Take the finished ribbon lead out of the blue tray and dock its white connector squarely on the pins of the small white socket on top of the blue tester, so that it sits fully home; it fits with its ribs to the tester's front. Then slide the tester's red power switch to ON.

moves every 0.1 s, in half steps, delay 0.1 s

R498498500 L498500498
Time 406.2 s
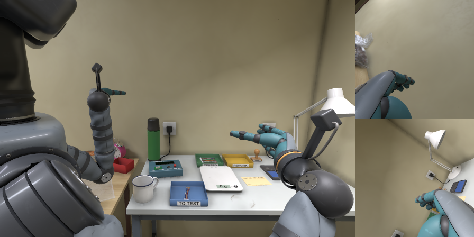C512 R553530362446491584584502555096t515488623i521606624m504606625r487607622l472604602e516583286 L435510440531500595595500469096t515512623i521394624m504394625r487393622l472396602e438577394

Rm500498500
Ri498500500m500481499r500489501l500498501
R496500498i496500500m500456485r500458494l502476507
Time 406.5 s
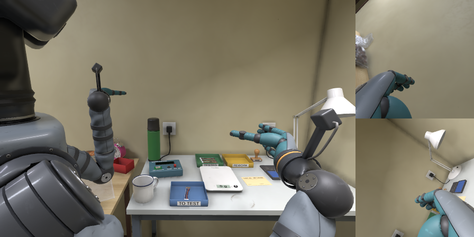C512 R553530362446491584584503555096t515488623i521606624m504604625r487606622l472604602e516583286 L435510440531500595595500469096t515512623i521394624m504394625r487393622l472396602e438577394

Ri495500500m502445462r502437467l506446496
Rm502460457r503451448l507440468
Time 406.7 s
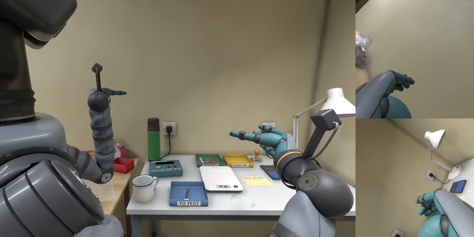C512 R553530362446491584584503554085t515488623i518605624m504571617r487575620l473588608e516583286 L435510440531500595595500469096t515512623i521394624m504394625r487393622l472396602e438577394

Ri498500500m502484470l505463455
Rl501490466
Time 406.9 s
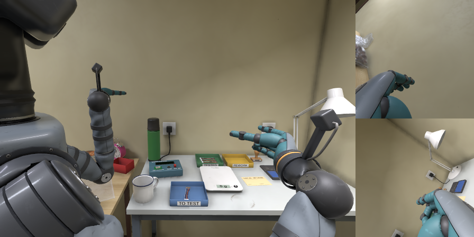C512 R553530362446491584584503554072t515488623i516604624m506545585r490540580l478541586e516583286 L435510440531500595595500469096t515512623i521394624m504394625r487393622l472396602e438577394

Rm500499494l500500486
Rm500500495r500500495l500501494
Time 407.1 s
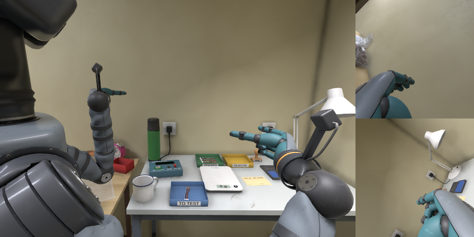C512 R553530362446491584584503554072t515488623i515605624m506544578r490540571l478538564e516583286 L435510440531500595595500469096t515512623i521394624m504394625r487393622l472396602e438577394

Lm500502500
Li498500500m500519499r500511501l500502501
